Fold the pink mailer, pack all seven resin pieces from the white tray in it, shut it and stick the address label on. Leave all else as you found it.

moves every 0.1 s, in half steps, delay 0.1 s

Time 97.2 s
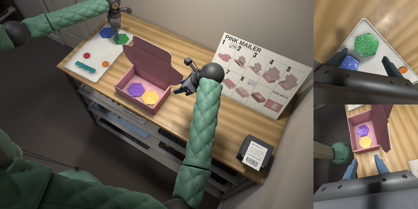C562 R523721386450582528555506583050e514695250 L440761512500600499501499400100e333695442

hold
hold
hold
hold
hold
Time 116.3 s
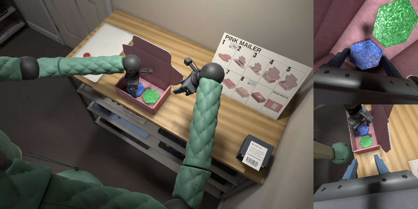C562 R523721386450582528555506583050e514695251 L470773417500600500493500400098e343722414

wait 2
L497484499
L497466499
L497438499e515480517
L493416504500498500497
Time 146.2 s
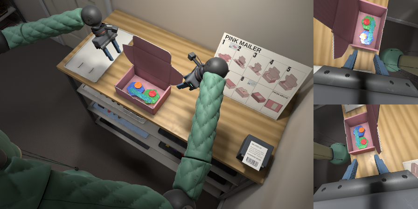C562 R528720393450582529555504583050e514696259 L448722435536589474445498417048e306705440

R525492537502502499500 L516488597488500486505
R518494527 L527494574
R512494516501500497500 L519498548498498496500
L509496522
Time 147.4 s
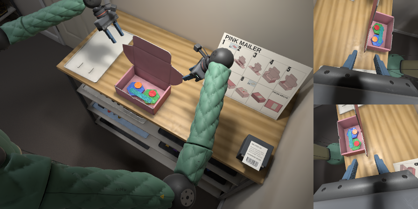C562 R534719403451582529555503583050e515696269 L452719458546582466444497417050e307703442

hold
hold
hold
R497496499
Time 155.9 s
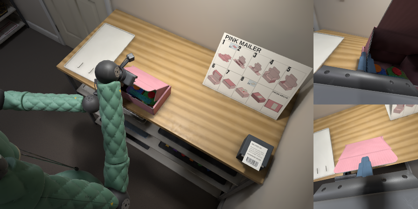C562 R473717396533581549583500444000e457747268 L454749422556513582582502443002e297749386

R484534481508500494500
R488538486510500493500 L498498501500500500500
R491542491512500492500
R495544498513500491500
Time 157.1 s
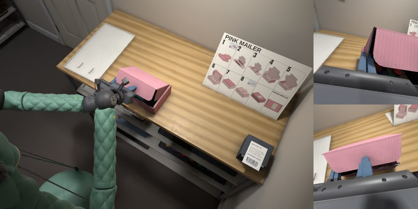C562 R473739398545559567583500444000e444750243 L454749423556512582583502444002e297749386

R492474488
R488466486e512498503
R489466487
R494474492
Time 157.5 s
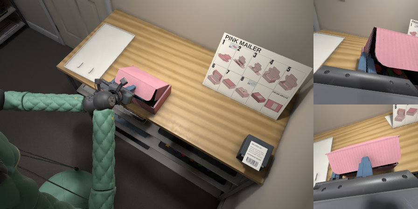C562 R472735396545557568583500444000e444750242 L454749423556513582583502444002e298749386

R496482495 L496498497502502499516
hold
hold
hold
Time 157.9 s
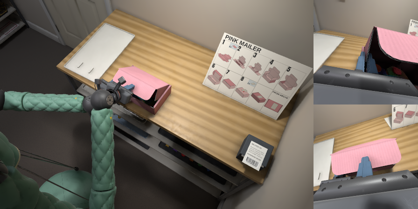C562 R472731395545557568583500444000e445750242 L454749422556512582582502443018e297749386

hold
hold
hold
L490494489
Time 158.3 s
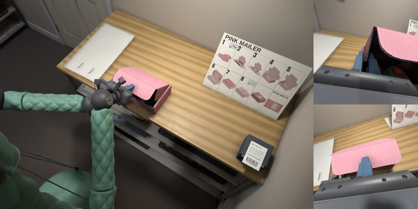C562 R472731395545557568583500444000e445750242 L454749422556512582582502443018e297749386

L480492477498500501505
L463490465495500503500e473502491
L447486464487500506511e462500494
L429482486475498517500e454494507
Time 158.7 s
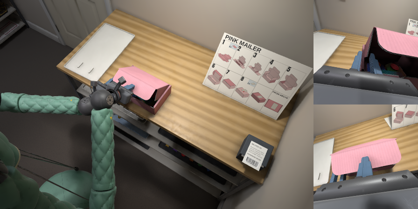C562 R472731395545557568583500444000e445750242 L448748417556515581582502443030e294749385

L420478515460498526509e457490517
L429468546450498534500e482496509
L443462566443498539510e516492523
L472458574440498541500e562480554
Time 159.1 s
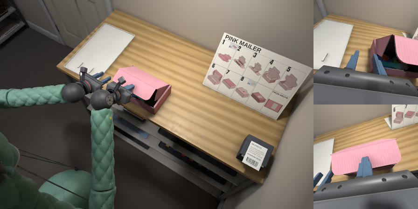C562 R471731395546557568583500444000e445750242 L434743422549549572582501443048e285748386

L506460575439498539510e604468572
L542472564442498540500
L571484550442500540510
L591492540440500541500
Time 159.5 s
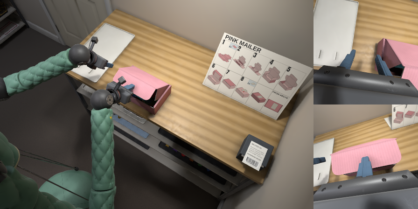C562 R472731395546557568583500444000e445750242 L437738436528586543583501444068e303743397

L597498535441498538510
L588498526450498534500
L577500520456498528500e638426526
L570502515465498524500e604412549
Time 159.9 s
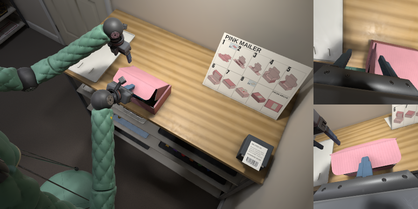C562 R472731395545557568583500444000e445750242 L457738443502600504583500444079e341731404

L582508504469500519500e595394563
R496496500 L596518491476500514500e599392547
L605532473e605416506
L602542459496498502500e601442470
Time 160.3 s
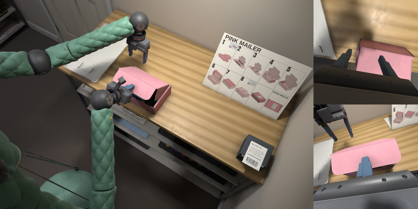C562 R472731395546557568583500444000e444750241 L480743442488598482583500444079e367708413

L586554453
L564560462
L535556476
L514542488
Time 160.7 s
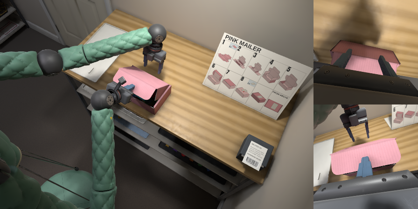C562 R472731395545557568583500444000e444750242 L494754435487597481583500445079e379703406

L503524496
hold
hold
hold
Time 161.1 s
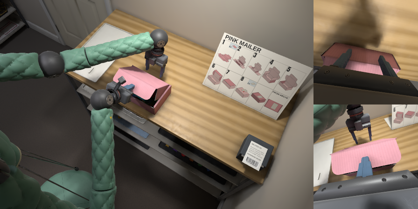C562 R472731395546557568583500444000e444750242 L495758434488598482583500445079e381703404

L496500495
L494504492502500499500
R498500501 L490504489
R499502503501500497500 L489502487
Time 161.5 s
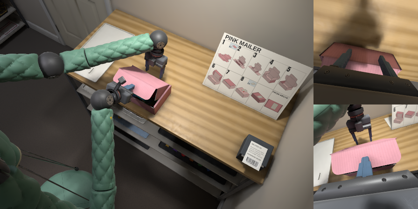C562 R472731395545557568583500444000e444750242 L495759433488598483583500445079e380704404

R500508504 L490500489
R504516507504500498500 L492500493
R505522511504500498500
R505524511504500498500
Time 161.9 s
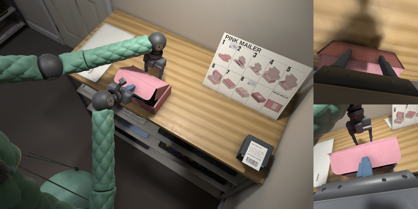C562 R472734396546555569583500444000e444750241 L494760431489598483583500445079e378706403

R506522513504500498500
R506522513503500496500
R504524509
R501526506502500499500
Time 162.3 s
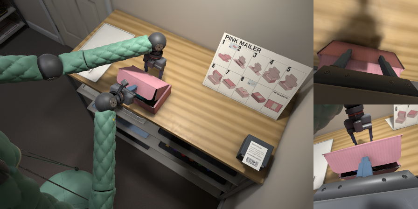C562 R474739399547553570583500444000e442751241 L494760431489598483583500445079e378706403

R498528501504500498500
R496528497503500496500
R496526495503500496500
R495526494
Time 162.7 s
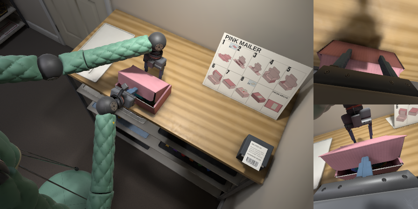C562 R474744398548551572583500445000e439751238 L494760431489598483583500445079e378706403

R493528490502500499500e495498489
R491524491e497498490
R491520491
R490514489
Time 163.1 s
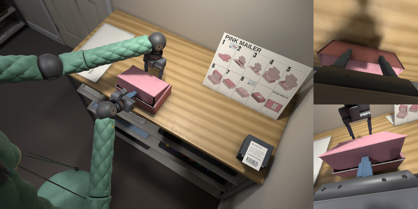C562 R473750396548549572583500445000e436751234 L494760431489598483583500445079e378706403

R488502484
R481488476
R475476468
R473474464
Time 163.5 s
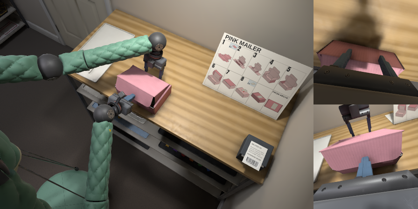C562 R470750392548550572583500445000e434751231 L494760431489598483583500445079e378706403

R479476470
R485484478
hold
hold
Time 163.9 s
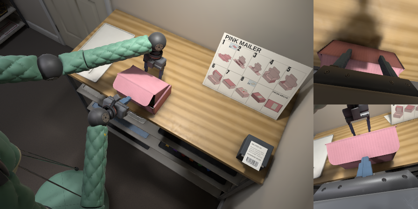C562 R466746387548550572583500445000e432749225 L494760431489598483583500445079e378706403

hold
hold
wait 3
R494496496 L499486503
R493494495 L501474506
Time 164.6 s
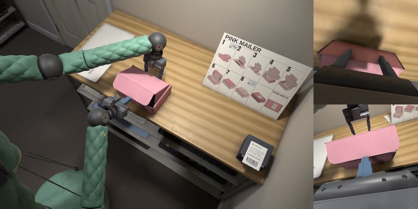C562 R466746387548550572583500445000e432749225 L494760431489598483583500445079e378706403

R491488491 L499454503502500499500
R490480489e512498503 L492438493505500496500
R491474491e516498506 L478426469506500495500
R494472496e517500512 L459426444508500494500e460530509
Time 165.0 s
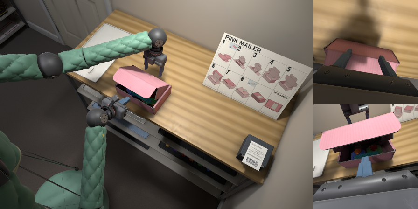C562 R465744385548550572583500445000e432749224 L494752431490598485583500445079e377706405

R497472499 L447436424508500494500e442522531
R500476504 L442452417509500496500e435500558
R503486512 L447472424505502497500e445486560
R509494518 L457488439504502498500e460482551
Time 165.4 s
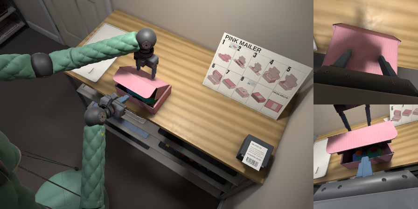C562 R465739385548550572583500445000e434749225 L484738417495600492583500445079e364711412

R511500519 L471500459500500500500e477484531
R511508519 L483508475e491488518
R511514517 L489510483e496490511
R512518521 L489512483e498492510
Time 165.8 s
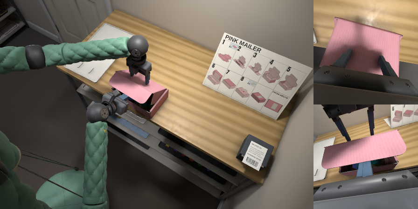C562 R467739388548550572583500445000e435749228 L479737409496600495583500444079e357708420

R514520524 Le501498502
R515520526 L488516486
R516518528
R519512529
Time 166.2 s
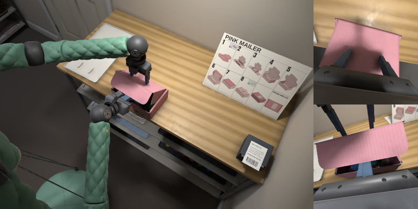C562 R469745391548550572583500445000e435750229 L478737409496600495583500444079e357706422

R519506529
R516502528
R514496524
R511490517
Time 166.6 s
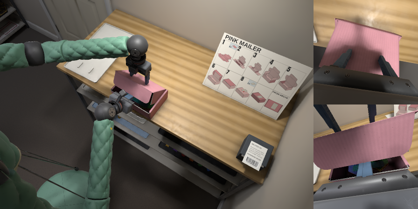C562 R472750395548550572583500445000e436751233 L478736408496600495583500444079e357706422

R505486511
hold
hold
hold
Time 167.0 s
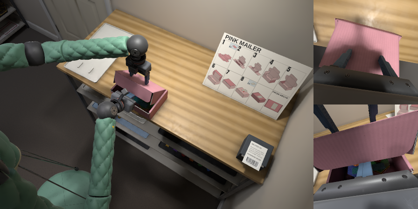C562 R473751397548550572583500445000e436751235 L478736408496600494583500444079e357706422

L494520492e500498500
R500488504 L494516492e499490507
R499490503 L495512494e501486511
R498494501 L496508495e502484513
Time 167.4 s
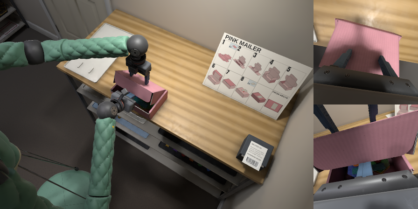C562 R473751397548550572583500444000e436751235 L478736408495600494583500444079e357704424

R493492495 L496502497
R486490485 L496498497
R477480471 L496498497
R469470459e497494475 L496496497
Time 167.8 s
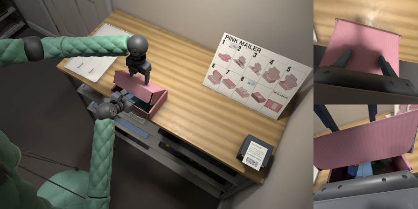C562 R472750396548550572583500444000e435751233 L478736408495600493583500444079e357702426

R462464450e494492465
R461462448e492490466
R463460451498502501500e493492472
R468456458e497494481 L498498501
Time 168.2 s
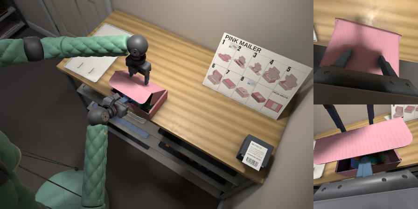C562 R465744386548550572583500445000e432749225 L478736408495600493583500444079e357702426

R477448471496500502500e509498500
R486440485495500503500e519502522
R499442503495500503500e530506543
R510452520495500503500e535508558
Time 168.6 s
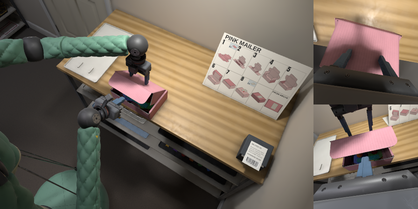C562 R461733379548552571583500444000e433748223 L478736408495600493583500444079e357702426

R521466534495502503500e537510571
R527476542495502504500
R522486536
R514490524498500501500
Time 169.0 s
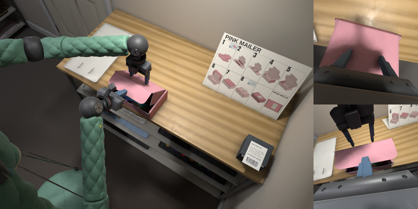C562 R465726386547556568582500443000e439750235 L478736408495600493583500444079e357702426

R504494509
R499494503
hold
hold
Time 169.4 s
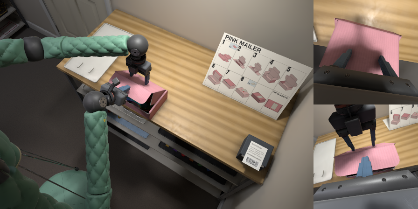C562 R467725389547557568582500443000e441751239 L478736408495600493583500444079e357702426

hold
hold
hold
L498498501
hold
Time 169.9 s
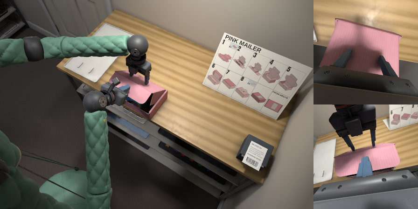C562 R467725389546557568582500443000e441751240 L478736408495600493583500444079e357702426

hold
hold
R497502499
R497508499 L496498497
R497514499
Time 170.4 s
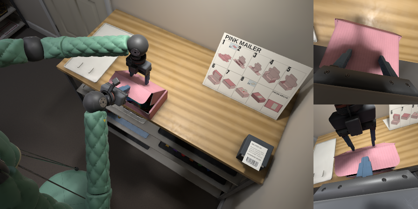C562 R467726389547557568582500443000e441751239 L478736408495600493583500444079e357702426

R497518499 L496500495501502497500
R497522499 L494500496
R497526499502500499500 L494502496
R498526501 L494502496
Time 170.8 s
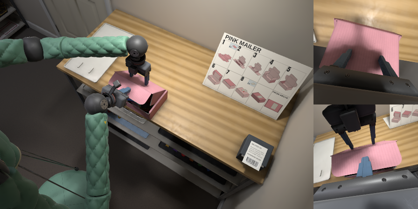C562 R468730389547557568582500443000e440751237 L478737408496600494583500444079e356702426

R498524501503500496500 L496502495
R500524504503500496500 L496500495
R501526506504500498500 L495502494
R501526506504500498500 L493504495
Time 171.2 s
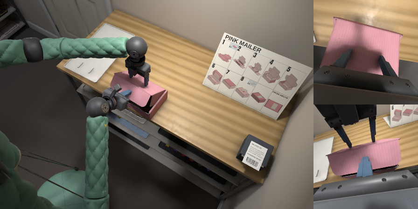C562 R468736390548555569582500443000e437751234 L477738407496600494583500444079e356703426

R501526506505500497500 L493504495
R503524505505500496500e499500498 L492506493
R501524502503500496500e501498497 L492508493
R497524499504500498500e496500495 L492510493
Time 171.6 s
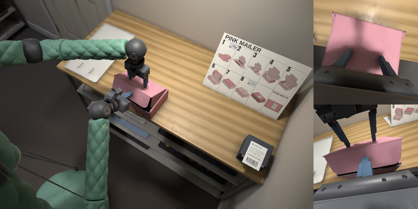C562 R469742391549552571582500443000e435751232 L476740405496600494582500443079e355704425

R496522497504500498500e491500495 L491510491
R496516497e496502500 L492508493
R497508499e500500504 L494504496
R498504501e504500507 L496502497
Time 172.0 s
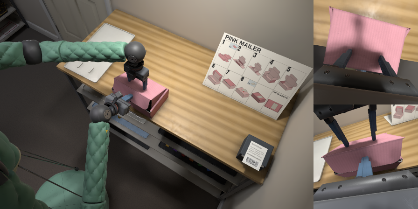C562 R468746390549550572582500443000e432751229 L475742404496600494583500444079e354706424

Re507500510
hold
hold
R498500501
R498502501
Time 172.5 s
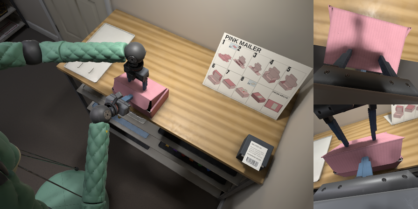C562 R468747390549550572582500443000e432751229 L475742404496600494583500444079e354706424

R497506499
R497510499
R497514499
R498514501
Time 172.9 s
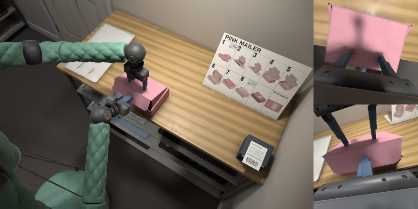C562 R468749390549550572582500443000e431751228 L475743404496600493583500444079e354706424

R499512503
R500510504
R499506503
R499504503
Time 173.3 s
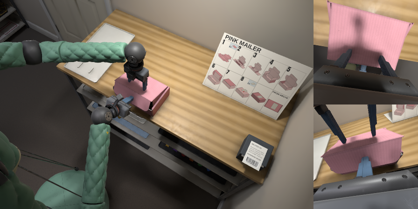C562 R469751391549550572583500443000e431751229 L475742404496600494583500444079e354706424

hold
hold
R498498501
hold
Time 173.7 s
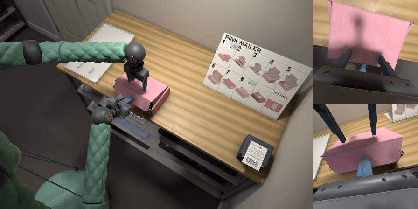C562 R469752391549550572582500443000e431751229 L475742404496600494583500444079e354706424

L498496501
L503492512
L511488523
L525490541498500501500
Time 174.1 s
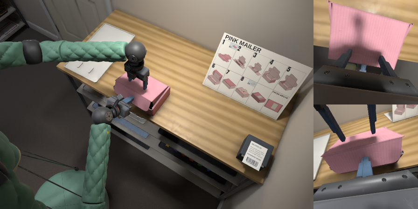C562 R469752391549550572582500443000e431751229 L476742406496600494583500444079e354705424

L536494556497500504500
L543504566495500504500
L546512571493500504500
L543522570491498504500
